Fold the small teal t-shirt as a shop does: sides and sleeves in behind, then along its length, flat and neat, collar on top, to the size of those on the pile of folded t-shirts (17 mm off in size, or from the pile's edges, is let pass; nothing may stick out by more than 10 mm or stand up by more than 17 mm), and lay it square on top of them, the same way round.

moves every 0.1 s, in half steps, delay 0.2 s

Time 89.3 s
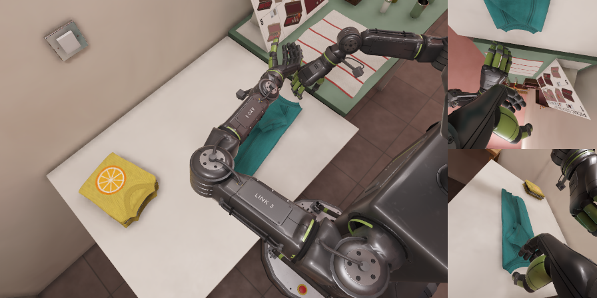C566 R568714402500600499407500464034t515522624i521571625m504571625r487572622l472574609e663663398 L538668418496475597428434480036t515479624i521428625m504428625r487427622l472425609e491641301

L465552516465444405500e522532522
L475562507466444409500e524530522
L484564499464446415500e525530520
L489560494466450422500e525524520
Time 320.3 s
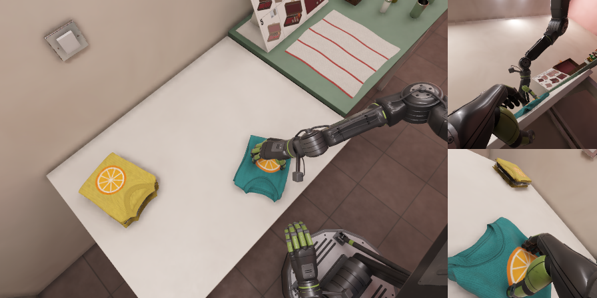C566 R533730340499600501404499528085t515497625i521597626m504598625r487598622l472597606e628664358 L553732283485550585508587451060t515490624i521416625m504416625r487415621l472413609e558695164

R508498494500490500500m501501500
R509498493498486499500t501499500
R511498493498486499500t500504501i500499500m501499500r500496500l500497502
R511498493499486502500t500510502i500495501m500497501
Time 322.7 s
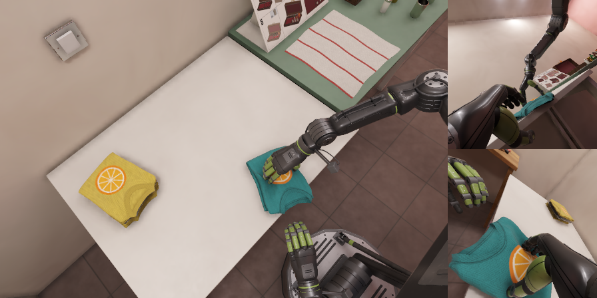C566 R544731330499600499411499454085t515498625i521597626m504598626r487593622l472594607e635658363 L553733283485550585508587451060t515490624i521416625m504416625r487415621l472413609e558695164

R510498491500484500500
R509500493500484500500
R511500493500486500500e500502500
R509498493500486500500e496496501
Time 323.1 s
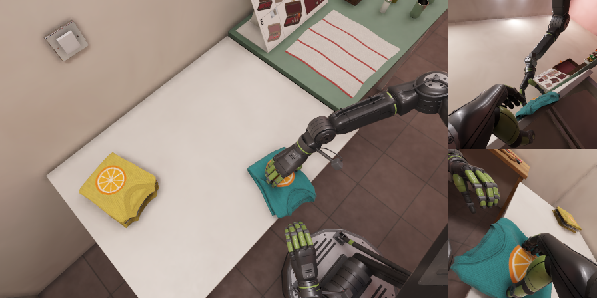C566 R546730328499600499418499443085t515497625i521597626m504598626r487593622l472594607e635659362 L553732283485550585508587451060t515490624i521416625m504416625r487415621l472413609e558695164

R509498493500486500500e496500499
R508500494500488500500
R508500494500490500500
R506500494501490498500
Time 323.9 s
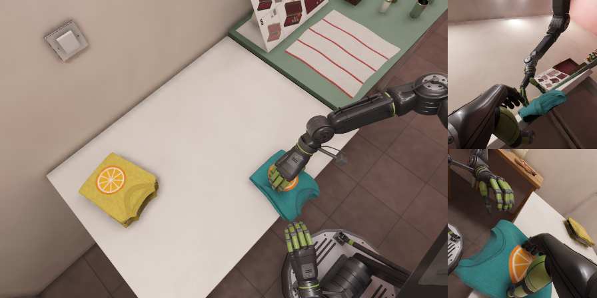C566 R549731326499600499429499430085t515497625i521597626m504598626r487593622l472594607e634660362 L553732283485550585508587451060t515490624i521416625m504416625r487415621l472413609e558695164

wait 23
R503500499
R505500498500498500500t500498500i500502500m500501500r500503500l500502499
R506500496t500496500i500503500m500503500r500507500l500505498
R506500496500498500500t500494499i500505499m500505500r500509500l500508496
R508500496500496500500r500507500l500506497
R508500494t501495499i501504499m501505500r500505500l500504498
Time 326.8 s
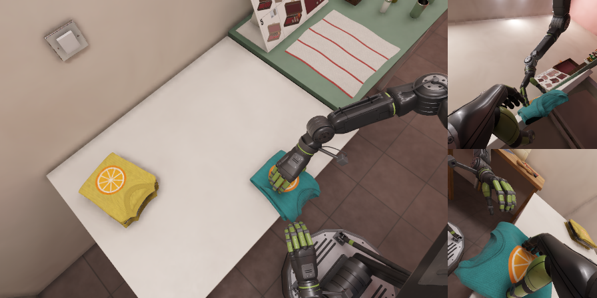C566 R549731326499600499430499429092t515494625i521600626m503600626r487599622l472599605e635660362 L553732283485550585508587451060t515490624i521416625m504416625r487415621l472413609e558695164

R506500494502496501500i501503499
R506500496i501503499m501504499r500502500
R508498496500498500500
R508498496500498500500t500499500i500504499m501503500r500502500l500501499
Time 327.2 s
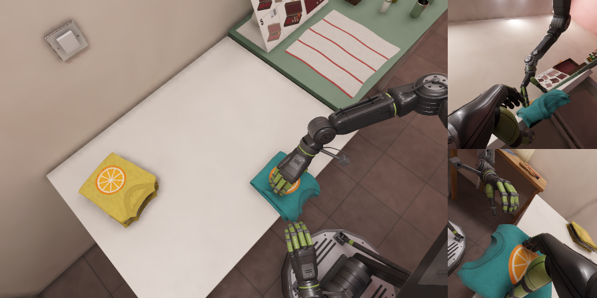C566 R550731325499600499432499427096t515489623i521603625m504605625r487604622l472603603e635660362 L553732283485550585508587451060t515490624i521416625m504416625r487415621l472413609e558695164

R506500496500496500500
Ri500503499m500501500
R503498497i501500500
Ri500498501
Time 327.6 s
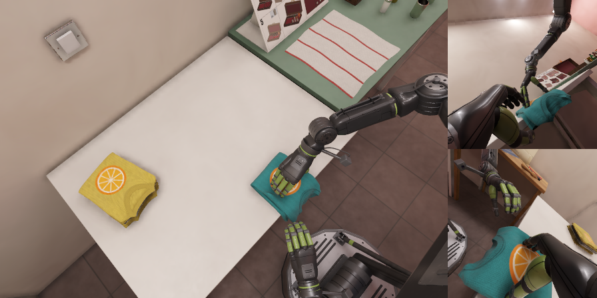C566 R551731324499600499433499426096t515488623i521607624m504607625r487606622l473601604e636660362 L553732283485550585508587451060t515490624i521416625m504416625r487415621l472413609e558695164

Rm500499500
hold
hold
Rm500499501
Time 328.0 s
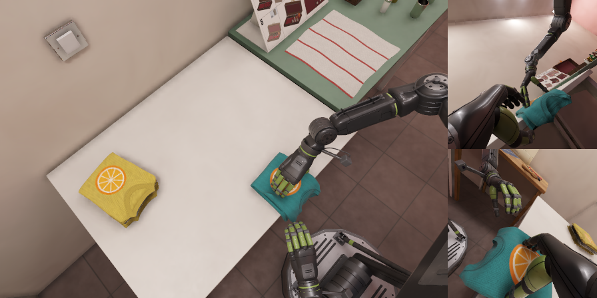C566 R552731324499600499433499426096t515488623i521605624m504607625r487606622l473601604e636660362 L553732283485550585508587451060t515490624i521416625m504416625r487415621l472413609e558695164

hold
Rm500499501
hold
Rm500499500
hold
Rm500498500
hold
Ri499500500
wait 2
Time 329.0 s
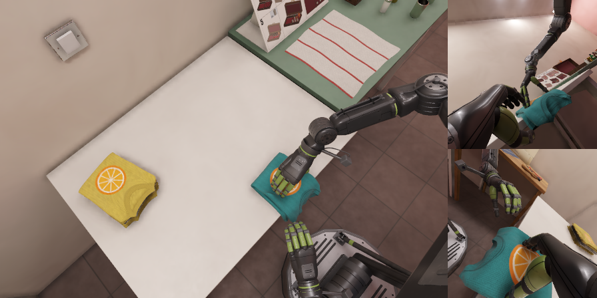C566 R551731324499600499433499426096t515488623i521604625m504605625r487606622l473601604e636660362 L553732283485550585508587451060t515490624i521416625m504416625r487415621l472413609e558695164

Rm501499500
hold
hold
Ri501500500
Rm500499500
hold
Ri500501500
hold
hold
hold
Ri500501500
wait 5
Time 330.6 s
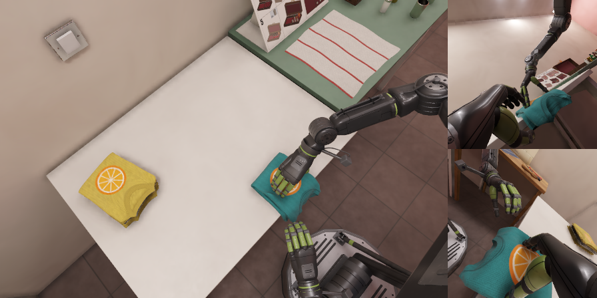C566 R552731324499600499433499426096t515488623i521605625m504606626r487606622l473601604e636660362 L553732283485550585508587451060t515490624i521416625m504416625r487415621l472413609e558695164

Rm499500501
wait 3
Rm500499500
Lt500502500i500498500m500498500r500499500l500498500
Ri500501500 L502502501504498501500
L500504500510498501500t500503500i500497500m500497500r500497500l500498500
Ri501500500 L499506502514498503500t500503500m500497500r500497500l500498499
Ri500499500 L499508504516498504500t500503500i499498500m500497500r500497500l500498499
Rm501500499 L499508504518496504500t500504500i499496500m500496500r500496500l500497499
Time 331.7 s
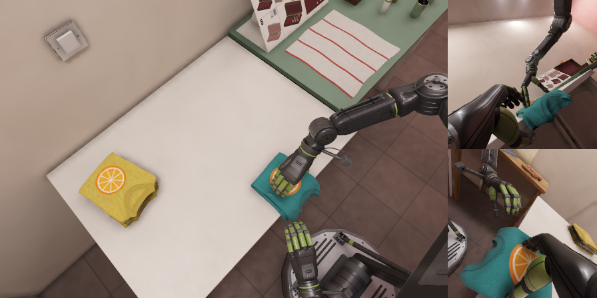C566 R552731324499600499433498426096t515488623i521605624m504605626r487606622l473601604e636660362 L553733283484547587508588454063t515492624i522414625m504414625r487414621l472411609e558696165

L498508506520496505500i500497500
L497510508521496506500t500506500i500495500m500495500r500495500l500493497
L497510509522496504500t500503500i500497500m500497500r500497500l500496499
L498508512524496504500t500507500i500494500m500494500r500494500l500494497
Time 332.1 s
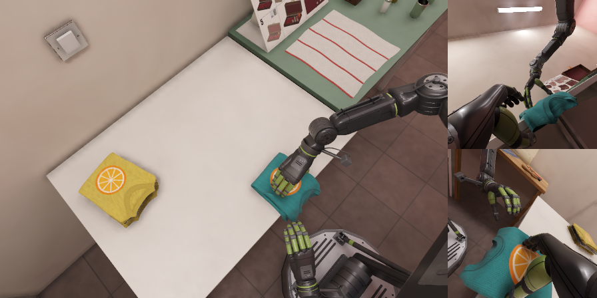C566 R552731324499600499433499426096t515488623i521605624m504606625r487606622l473601604e636660362 L552735285480532593506595468072t515496624i521410625m504409625r487409621l472408608e560702172

Rm500499501 L498506512524496504500
L497504514518498504500
L496502516511500504500
L495500520508500503500
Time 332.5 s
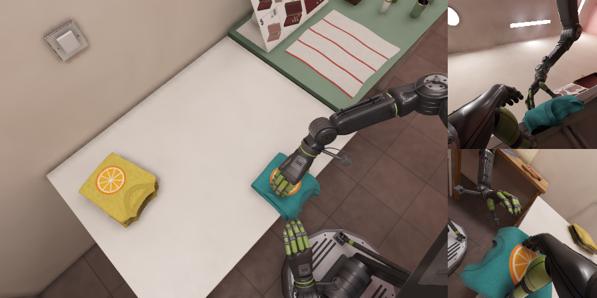C566 R552731324499600499433499426096t515488623i521605624m504606625r487606622l473601604e636660362 L550736287477515596504599486085t514504624i521404626m504403625r487403622l472403606e563708181

L496500522506500502500
L498500523504500501500
L498500525506500502500
L499500525506500500500
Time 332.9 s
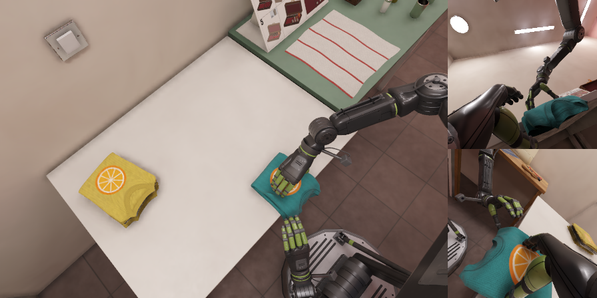C566 R551731324499600499433499426096t515488623i521605624m504605625r487606622l473601604e636660362 L549737292477509597502600491086t514504624i521403626m504403625r487402622l472402605e563710187

L498500523504500499500
L500500519504500501500
L498498516
L500498511e493502513
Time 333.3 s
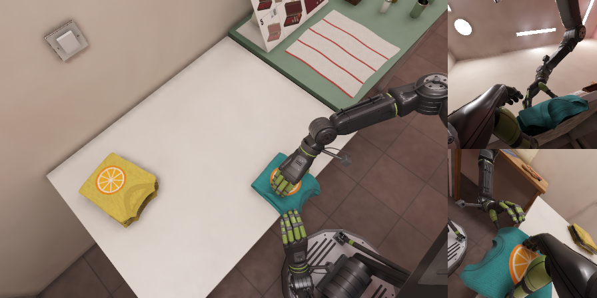C566 R552731324499600499433498426096t515488623i521605624m504605625r487606622l473601604e636660362 L549737297477505597501600495086t514504624i521403626m504403625r487402622l472402605e563712194

Le492500506
hold
hold
hold
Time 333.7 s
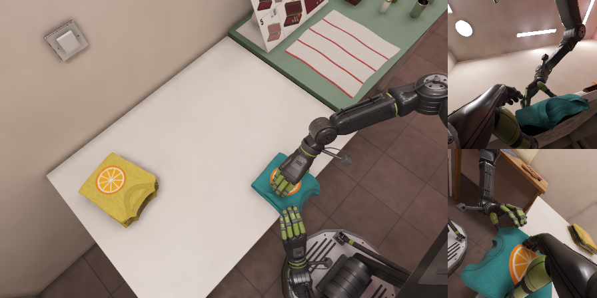C566 R552731324499600499433498426096t515488623i521605624m504605625r487606622l473601604e636660362 L548737299477504597501600496086t514504624i521403626m504403625r487402622l472402605e562712195

hold
Rm499499500 L501500498
L499500497
hold
Rm500499500
hold
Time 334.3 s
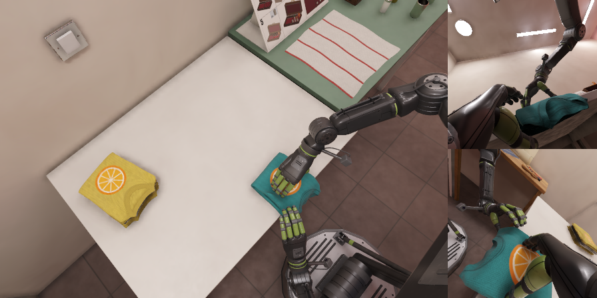C566 R552731324499600499433498426096t515488623i521605624m504605625r487606622l473601604e636660362 L548737299477504597501600496086t514504624i521403626m504403625r487402622l472402605e562712195

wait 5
Rm501499500
hold
Rm501499501
hold
L501496503
L498494506t501497500i500502500m500502500r500502500l500502501
L497492508t501495501m500501500
L497492508498500499500t500498500i500501500m500501500l500504502
L501492504496500499500t500497500m500501500r500504500
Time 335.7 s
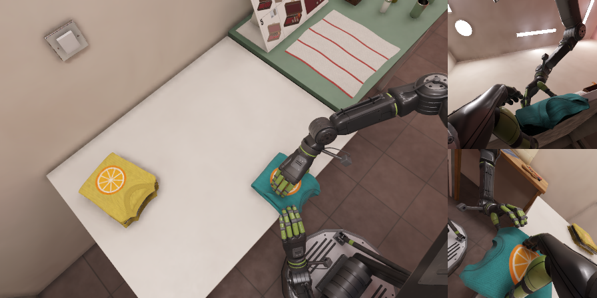C566 R552731324499600499433498426096t515488623i521605624m504605626r487606622l473601604e636660362 L548736300477504597501600496084t515503624i521404626m504404625r487403621l472403606e562712195

Rm500499500 L503490499496500499500t500491500i500504500m500503500r500505500l500504502
L505488498494500500500t500495500m500505500r500505500l500503502
L505488498492500499500t500495500i500504500m500505500r500505500l500505502
L503488497492500497500t500497500i500504500m500505500r500505500
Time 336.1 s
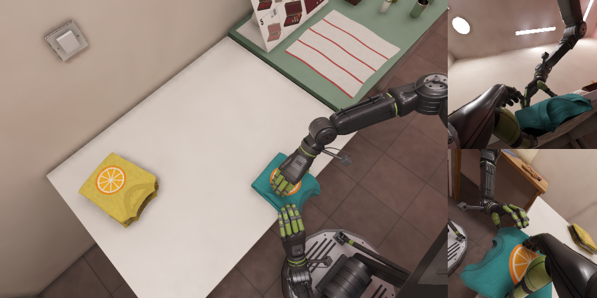C566 R552731324499600499433498426096t515488623i521605624m504605626r487606622l473601604e636660362 L548735301477507597502600493075t515496625i521407626m504406625r487408621l472407608e561712193

L504488495492500497500t500496500i500504500m500505500r500505500l500505501
Rm500500499 L506486496492500499500t500496500i500504500m500505500r500505500
L503486497492500499500t500496500i500504500m500505500r500505500l500503500
L503488497491500497500t500496500i500504500m500505500r500505500l500503499
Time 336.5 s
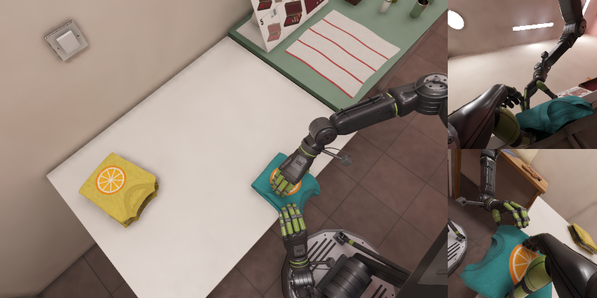C566 R552731324499600499433498426096t515488623i521605624m504605626r487606622l473601604e636660362 L548733300477513596503599488067t515493625i521411626m504411625r487413621l472412610e561710189

L505490498490500499500t500496500i500507500m500505500r500505500l500504500
L505490498492500499500t500496500i500505500m500505500r500505500l500504500
Rm499499501 L503492497492500497500t500496500i500505500m500505500r500505500l500505500
L501494498492500497500t500496500i500505500m500505500r500505500
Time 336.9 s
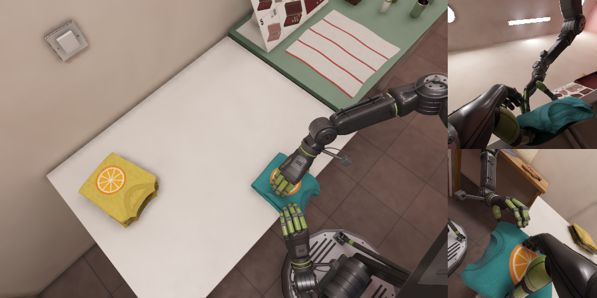C566 R552731324499600499433499426096t515488623i521605624m504606625r487606622l473601604e636660362 L549731300477520595505598480056t515488625i521417626m504417625r487419621l472417609e561709185

L503494499492500499500t500494500i500505500m500505500r500505500l500504500
L503496499492500499500t500496500i500505500m500505500r500505500l500505500
Rm500499500 L502498501492500497500t500496500i500506500m500505500r500505500l500505500
L500498500492500497500t500496500i500506500m500505500r500505500l500505500
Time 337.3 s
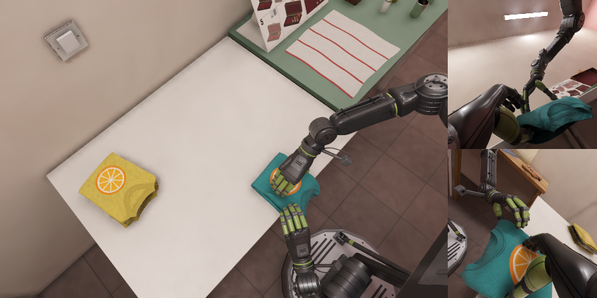C566 R552731324499600499433499426096t515488623i521605624m503605625r487606622l473601604e636660362 L549730299478527594506596473043t515482625i521424626m504424625r487426622l472423609e561707181

L501500498494500500500t500496500i500506500m500505500r500505500l500505500
Rm501499500 L503502499496500501500t500495500i500506500m500505500r500504500l500505500
L503502499496500499500t500495500i500506500m500505500r500505500l500505500
L501504498496500499500t500495500i500505500m500505500l500505500
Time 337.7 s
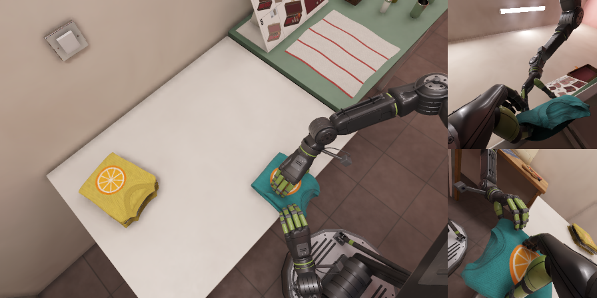C566 R552731324499600499433499426096t515488623i521605624m503605625r487606622l472601604e636660362 L549731299478532592507595469034t515479625i521430626m504430625r487432622l472428609e561707180

Rm500500501 L501504496494500498500t500495500i500506500m500505500r500505500l501506500
L501504496t500494500m500505500r500504500
L503504499496500501500t500494500i500506500m500505500r500505500l500505500
L503504499496500501500t499494500m500505500r500504500l500504500
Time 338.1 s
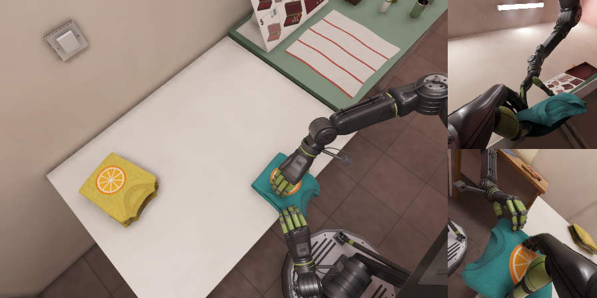C566 R552731324499600499433499426096t515488623i521605624m504605625r487606622l472601604e636660362 L549732299478536591509593465022t515473625i521437626m504436625r487437622l472435609e561706179

L501502498496500499500t499494500i500505500m500505500r500505500l500505500
Rm500499500 L501502496496500499500t500494500i500507500m500505500r500505500l500505500
L503502497496500499500t500494500m500506500r500505500l500505500
L503502499496500499500t500493499i500509498m500506499r500506500l500505500
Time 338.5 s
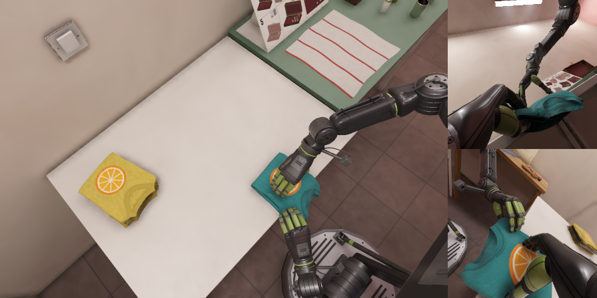C566 R552731324499600499433498426096t515488623i521605624m504606626r487606622l472601604e636660362 L549733299479539590509592462009t515466625i521443626m504442626r487443622l472441609e562706178

L501502498t500491499i500509498m500507499r500506500l500506500
Rm500499500 Lt500495499i500506499r500506500l500506500
Lt501486496i499509497m500505497r501505499
Lt502477492i499513495m501508496
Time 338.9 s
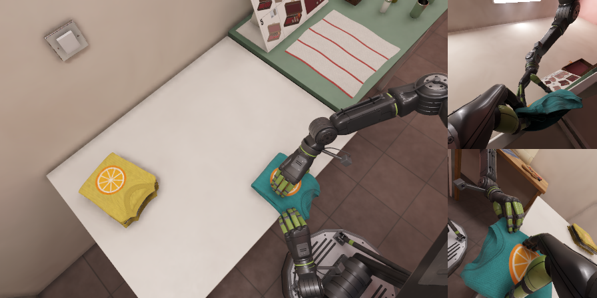C566 R552731324499600499433498426096t515488623i521605624m504606626r487606622l472601604e636660362 L549734299479540589510591461006t515466626i522446627m504444627r487448623l472448610e562706178

Lt502471489i498517493m501509495
Li498517494
hold
Rm500499499
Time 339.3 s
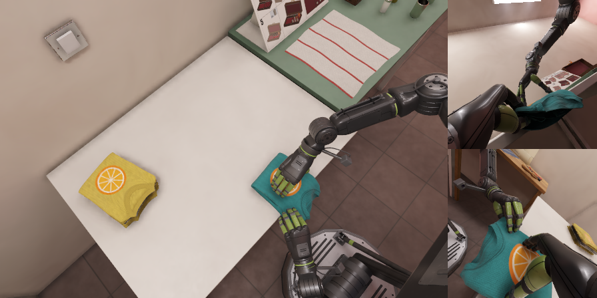C566 R552731324499600499433498426096t515488623i521605624m504605625r487606622l472602604e636660362 L549733299479540589510592461004t515464626i521446627m504445627r487450623l472451609e562706178

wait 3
Rm500499501
hold
Lt502474490
L502500501500500500500t501479492i498513495m500507496r500501499l500498500
L501496503502500501500t500488496i498507497m500504498r500498499l500495500
L501494503504500501500t499504499i499492499m500493499r500490500l499483501
L501494503504500501500t499499499i499498499m500500499r500494499l500491500
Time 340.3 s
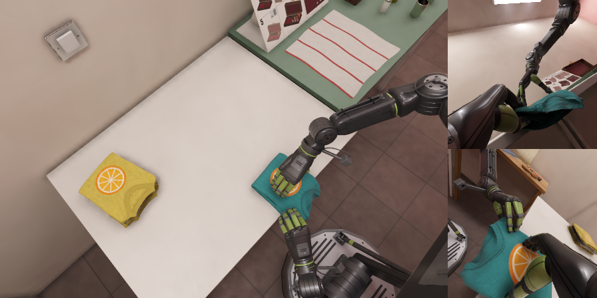C566 R552731324499600499433499426096t515488623i521605624m504605625r487606622l472602604e636660362 L549733299479539589509592462004t516463625i522445627m504445626r487449622l472449609e562706178

L499492502504500501500t500510499i500486499m501489499r501484500l501487500
Rm499500501 L500492500504500501500t500504499i500495498m500498499r500496500l501498499
L502492501506500502500t500513498i500489498m500490499r500490500l501492500
L502492501506500502500t500503500i500499500m500498500r500498500l500497500
